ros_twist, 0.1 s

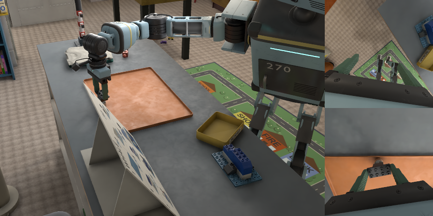R 473 -664 70, 1 1 -100, -44 -90 -1, 63. L 428 204 235, 0 0 -100, 0 -100 0, 110. Base. Camera 1421 111 780, -74 -39 -55, -46 89 0

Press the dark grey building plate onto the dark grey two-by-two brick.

right_twist: {linear: {x: -0.001, y: 0.000, z: -0.015}, angular: {x: 0.00, y: 0.00, z: 0.00}}
right_gripper: {position: 0.045}
left_twist: {linear: {x: 0.000, y: 0.000, z: 0.000}, angular: {x: 0.00, y: 0.00, z: 0.00}}
left_gripper: {position: 0.110}
cmd_vel: {linear: {x: 0.000, y: 0.000}, angular: {z: 0.00}}
